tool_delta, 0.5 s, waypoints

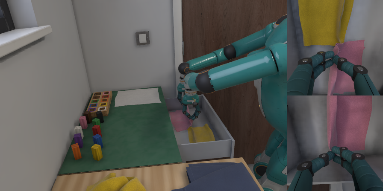R 197 670 1312, -1 100 1, -100 -1 -4, 0, tips 0 -10 143, 12 0 146, -12 1 144. L 203 670 1139, -1 100 0, -100 -1 -5, 0, tips 0 2 144, 12 -10 144, -12 -10 146. Base. Camera 1415, -4 41 91, 100 10 0

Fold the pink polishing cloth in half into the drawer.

R499464535500500500500t500513493i500486493m500492496 L501463535500500500500t500486493i500507498m500512495 B500500500
